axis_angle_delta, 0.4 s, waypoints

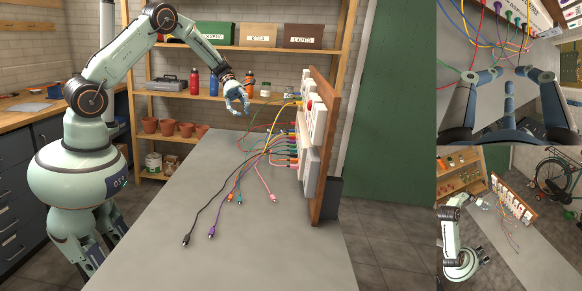R 484 282 182, 53 -60 -61, -44 -80 41, 25, tips 0 -21 147, 18 10 146, -18 10 146. Base. Camera 621 -855 477, -19 91 -36, 98 22 3

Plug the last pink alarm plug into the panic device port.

position: -1.7 0.0 -1.7; rotation: 0.09 0.15 -0.98 4.4; gripper: 2.5; thumb: 0.0 0.1 0.0; index: 0.0 0.0 0.0; middle: 0.0 0.0 0.0
base: 0.0 0.0 0.0
